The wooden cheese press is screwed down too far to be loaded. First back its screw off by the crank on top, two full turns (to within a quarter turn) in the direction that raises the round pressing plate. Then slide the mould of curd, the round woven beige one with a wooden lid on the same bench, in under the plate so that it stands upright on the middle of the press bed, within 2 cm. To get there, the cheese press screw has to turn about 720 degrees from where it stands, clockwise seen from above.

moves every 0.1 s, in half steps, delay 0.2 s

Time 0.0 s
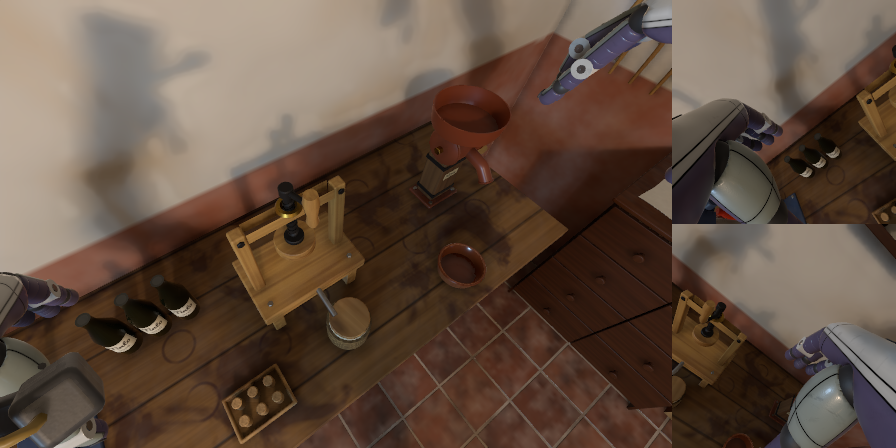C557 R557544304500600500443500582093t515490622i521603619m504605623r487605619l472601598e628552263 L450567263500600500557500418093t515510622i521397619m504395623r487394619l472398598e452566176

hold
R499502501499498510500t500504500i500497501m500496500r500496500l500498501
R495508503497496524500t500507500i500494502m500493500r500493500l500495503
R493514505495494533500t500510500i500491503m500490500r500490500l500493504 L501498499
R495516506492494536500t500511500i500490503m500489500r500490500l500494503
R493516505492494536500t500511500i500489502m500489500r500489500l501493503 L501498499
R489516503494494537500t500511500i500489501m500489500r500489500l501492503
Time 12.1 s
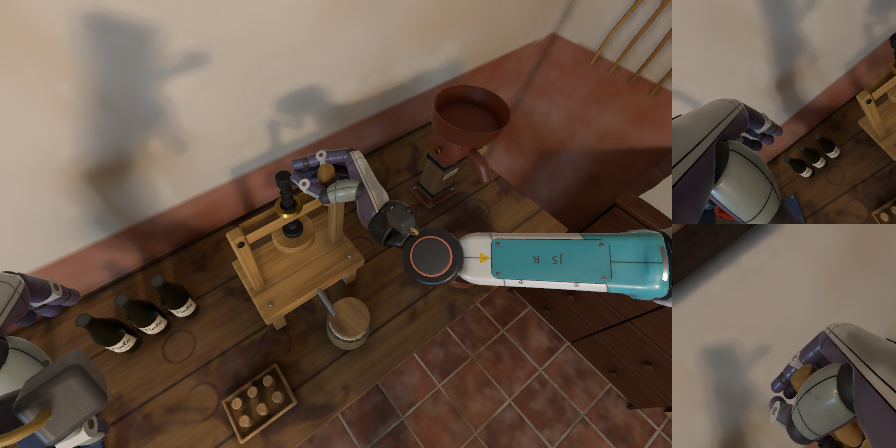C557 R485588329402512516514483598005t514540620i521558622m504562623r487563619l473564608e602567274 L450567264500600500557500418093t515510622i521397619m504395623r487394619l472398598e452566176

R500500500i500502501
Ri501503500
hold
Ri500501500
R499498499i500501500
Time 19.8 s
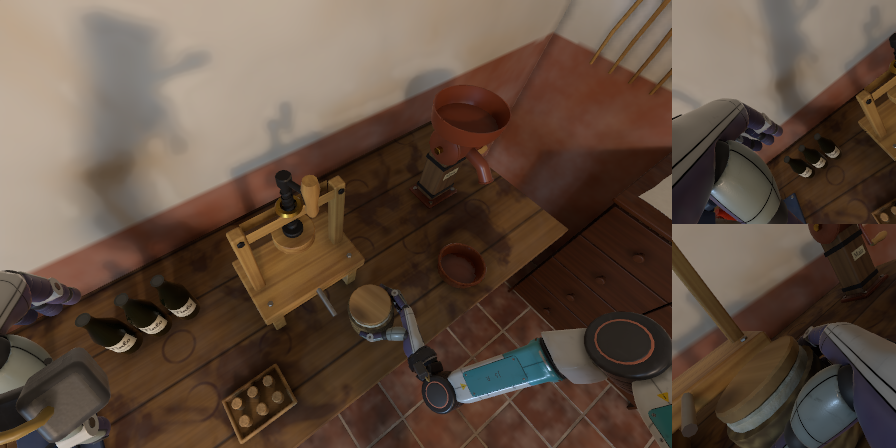C557 R524687313413528540539490591093t510493621i521611614m503609619r488611616l472605596e610624276 L450568264500600500557500418093t515510622i521397619m504395623r487394619l472398598e452566176

R464402492501516501500
R434422487501516501500
R408454483501516501500t507542499i499477505m500493501
R400484483501516501500
R415506497500514500500
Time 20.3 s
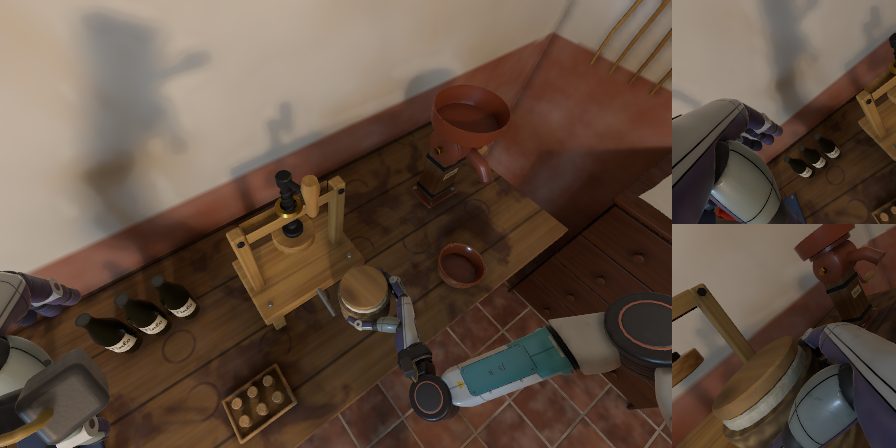C557 R515662312420528553553490584093t515492621i521611615m503607620r487608618l472604596e608612279 L450568264500600500557500418093t515510622i521397619m504395623r487394619l472398598e452566176

R437510514500512500500
R470508513
hold
hold
Rt505542498m502493501r501498501
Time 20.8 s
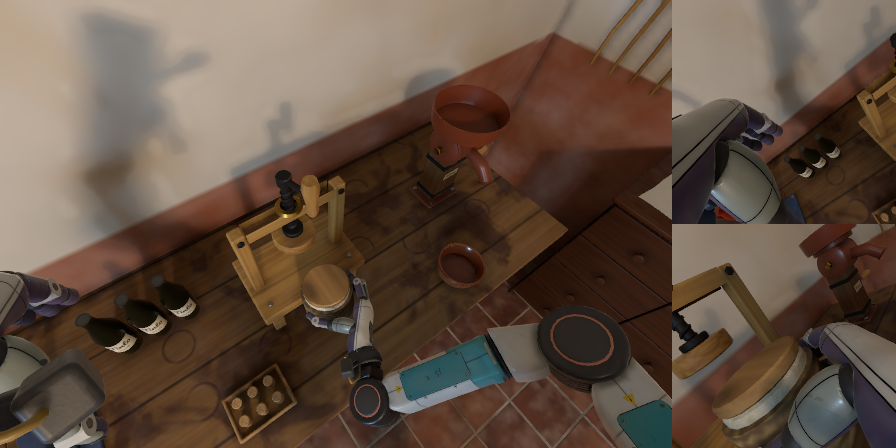C557 R498664313426528561561490579093t515492622i519610614m503608619r487608618l472604596e586617276 L450568264500600500557500418093t515510622i521397619m504395623r487394619l472398598e452566176

hold
hold
R486492525506500508500t504542497i501477506r501496502
R469490553511502512500
R456494571r500494502
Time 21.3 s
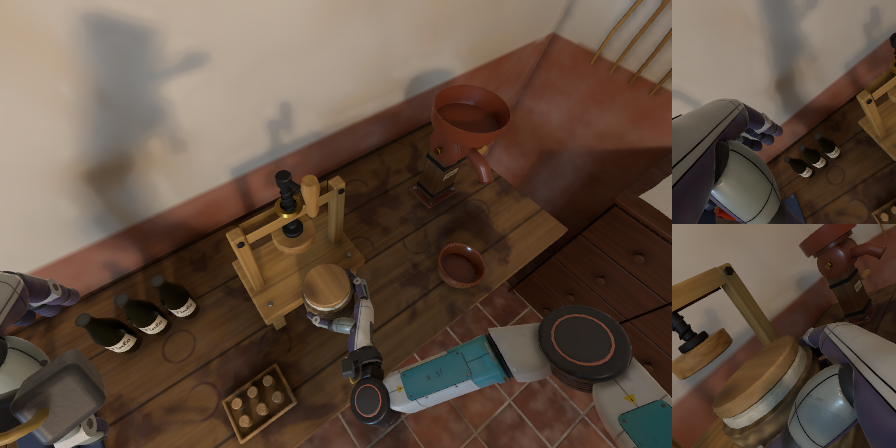C557 R498664314425527561561490579093t515493622i520611614m503608619r487609618l472604596e587617276 L450568264500600500557500418093t515510622i521397619m504395623r487394619l472398598e452566176

R448498574503500503500
R450496571
R457496561
R469500547
R476506533
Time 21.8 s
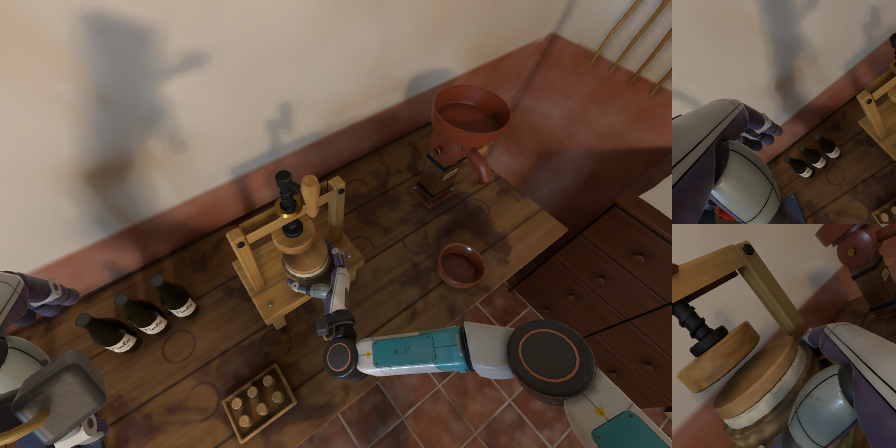C557 R485664333424520562562490578093t514494623i520612614m503609619r487609618l472604596e576620272 L450568264500600500557500418093t515510622i521397619m504395623r487394619l472398598e452566176

R487510518
R494508510
R499506504
R500504500
hold
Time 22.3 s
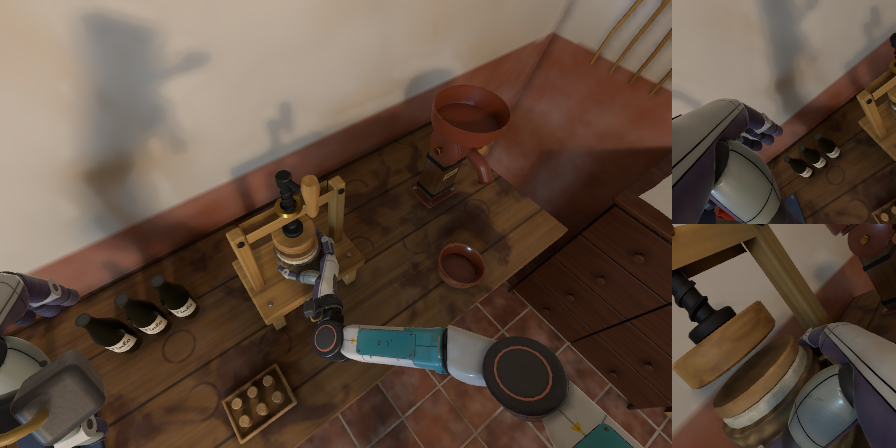C557 R480666340425520562562490578093t515494623i520612614m503609619r487609618l472604596e567624267 L450568263500600500557500418093t515510622i521397619m504395623r487394619l472398598e452566176

R501500499
hold
hold
R500500500t502532500i500482505m500494501r501496501
Rt500511501i500494502m500498500r500499501
Rt499500500i500501500m500501500r500501500
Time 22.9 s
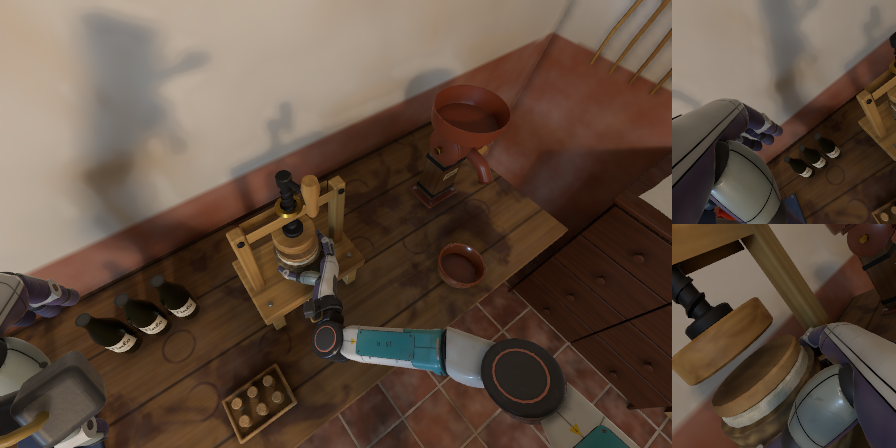C557 R480667340425520563562489578093t515494623i520612614m504609619r487608618l472604596e567624267 L450568263500600500557500418093t515510622i521397619m504395623r487394619l472398598e452566176

Rt500499500i500501500m500501500r500501500l500501499
Ri500500499m500501500r500502499l500502499
Rt500501500i500500499m500501499r500503498
Rt500499499i500502498m500503498r500503498l500503498
Rt500493496i500505496m500505496r500504497l500505496
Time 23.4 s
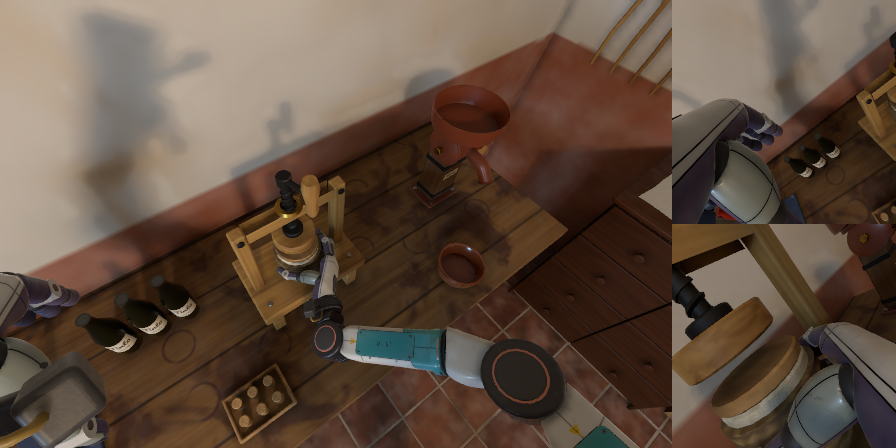C557 R480667340425520562562489578093t515490622i521614613m504610619r487610617l471605596e567624267 L450567263500600500557500418093t515510622i521397619m504395623r487394619l472398598e452566176

Rt500488493m500505497
Rt499491496i500502499m500503499
R504498496t499494497i501502499m500504499r501503498l500503498
R519496479t500493498i501504498m500506497r501506496l500505495
R536492460i500503498m500504497
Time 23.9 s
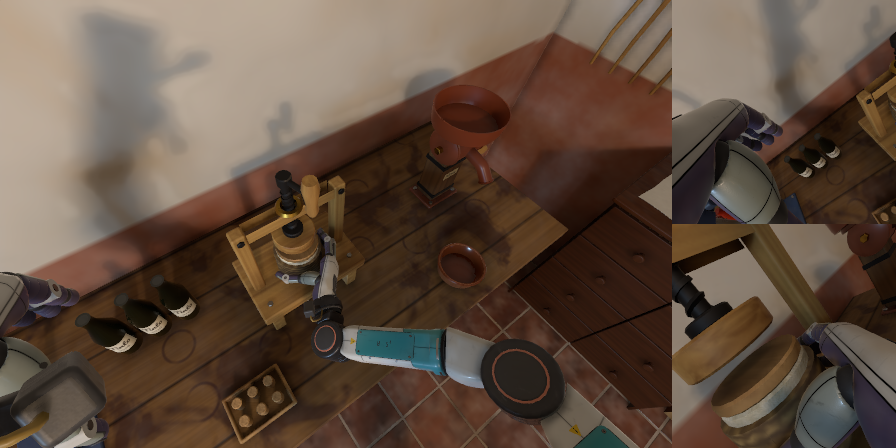C557 R480667340425520562562490578093t515480617i521619609m504616615r487615614l471611592e567624267 L450568263500600500557500418093t515510622i521397619m504395623r487394619l472398598e452566176

R552486442i500501499e561474533
R561480431t500498499i500499501e567470533
R564474425i500498501
R564474425i500498502m500500501
R557474436
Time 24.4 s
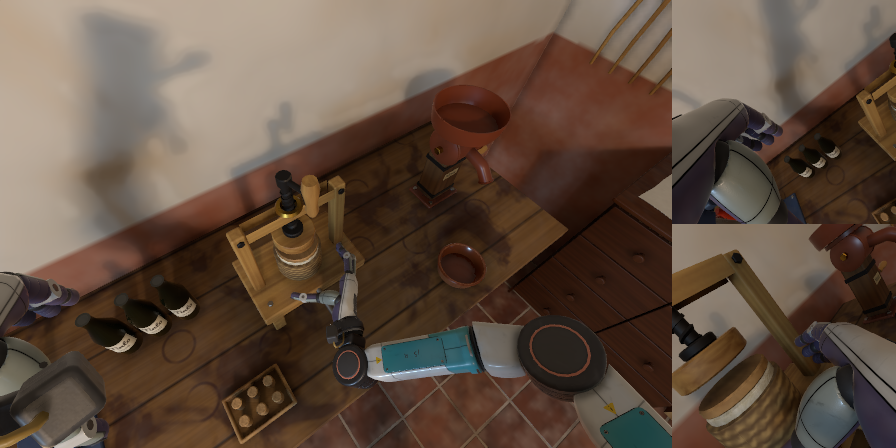C557 R493664326425521563562490578093t515474615i521621608m504620612r488621610l471616587e579619273 L450568263500600500557500418093t515510622i521397619m504395623r487394619l472398598e452566176

R546476448
R527484470
hold
hold
R499500499
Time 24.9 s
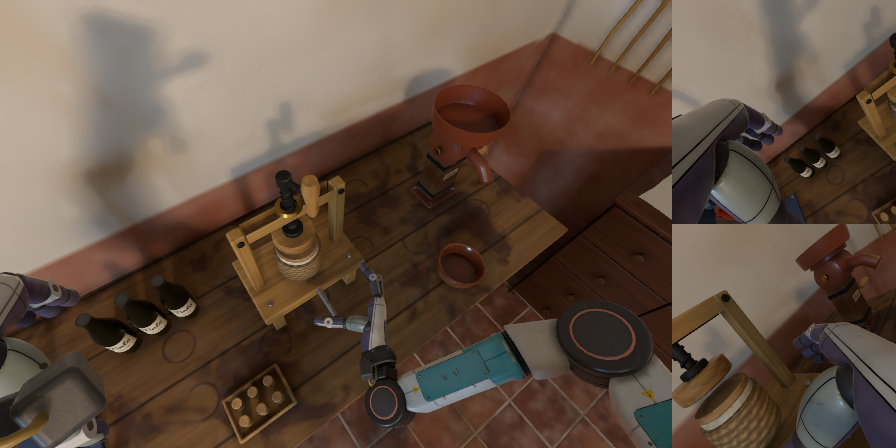C557 R504659313425521562562490578093t515473614i521619609m504621613r488621610l471616587e592615277 L450567263500600500557500418093t515510622i521397619m504395623r487394619l472398598e452566176

hold
hold
hold
hold
hold
